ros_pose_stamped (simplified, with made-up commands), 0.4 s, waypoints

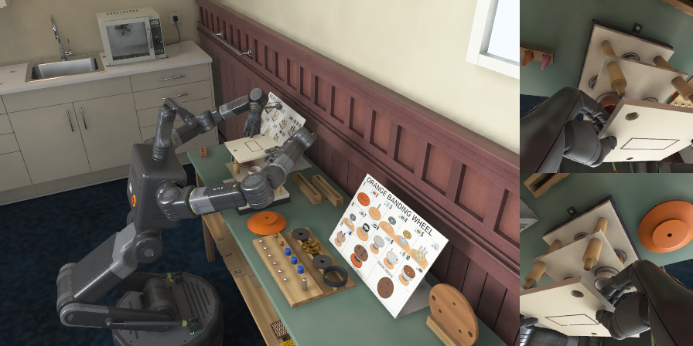R 517 -83 246, -43 89 -12, -7 -16 -98, 4, tips 14 34 123, 22 52 125, 6 54 124, -10 43 56, -22 42 51. L 513 95 241, -58 -81 -9, 4 -14 99, 4, tips 14 -36 123, 23 -53 125, 6 -56 122, -10 -43 56, -22 -42 51. Base. Camera -83 -1590 1120, 30 81 -51, 93 -37 -4
right_pose: {position: {x: 0.5175, y: -0.0834, z: 0.2460}, orientation: {x: -0.738, y: -0.118, z: 0.191, w: 0.637}}
right_gripper: {position: 0.0036}
right_thumb: {thumb_x: 0.0136, thumb_y: 0.0345, thumb_z: 0.1233}
right_index: {index_x: 0.0225, index_y: 0.0519, index_z: 0.1247}
right_middle: {middle_x: 0.0057, middle_y: 0.0542, middle_z: 0.1244}
right_ring: {ring_x: -0.0103, ring_y: 0.0428, ring_z: 0.0555}
right_little: {little_x: -0.0221, little_y: 0.0422, little_z: 0.0507}
left_pose: {position: {x: 0.5128, y: 0.0948, z: 0.2413}, orientation: {x: 0.716, y: -0.184, z: -0.242, w: 0.629}}
left_gripper: {position: 0.0038}
left_thumb: {thumb_x: 0.0144, thumb_y: -0.0355, thumb_z: 0.1227}
left_index: {index_x: 0.0233, index_y: -0.0527, index_z: 0.1251}
left_middle: {middle_x: 0.0058, middle_y: -0.0560, middle_z: 0.1223}
left_ring: {ring_x: -0.0103, ring_y: -0.0428, ring_z: 0.0560}
left_little: {little_x: -0.0219, little_y: -0.0418, little_z: 0.0506}
base: {forward: 0.0000, left: 0.0000, turn_left: 0.000}

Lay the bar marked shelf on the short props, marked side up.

right_pose: {position: {x: 0.5145, y: -0.0843, z: 0.2346}, orientation: {x: -0.738, y: -0.115, z: 0.196, w: 0.636}}
right_gripper: {position: 0.0000}
right_thumb: {thumb_x: 0.0209, thumb_y: 0.0722, thumb_z: 0.1024}
right_index: {index_x: 0.0189, index_y: 0.0327, index_z: 0.1147}
right_middle: {middle_x: 0.0047, middle_y: 0.0329, middle_z: 0.1105}
right_ring: {ring_x: -0.0106, ring_y: 0.0422, ring_z: 0.0561}
right_little: {little_x: -0.0215, little_y: 0.0414, little_z: 0.0514}
left_pose: {position: {x: 0.5093, y: 0.0966, z: 0.2316}, orientation: {x: 0.715, y: -0.183, z: -0.245, w: 0.629}}
left_gripper: {position: 0.0000}
left_thumb: {thumb_x: 0.0228, thumb_y: -0.0705, thumb_z: 0.1038}
left_index: {index_x: 0.0182, index_y: -0.0317, index_z: 0.1141}
left_middle: {middle_x: 0.0053, middle_y: -0.0410, middle_z: 0.1143}
left_ring: {ring_x: -0.0106, ring_y: -0.0423, ring_z: 0.0557}
left_little: {little_x: -0.0215, little_y: -0.0418, little_z: 0.0505}
base: {forward: -0.0004, left: -0.0001, turn_left: 0.001}
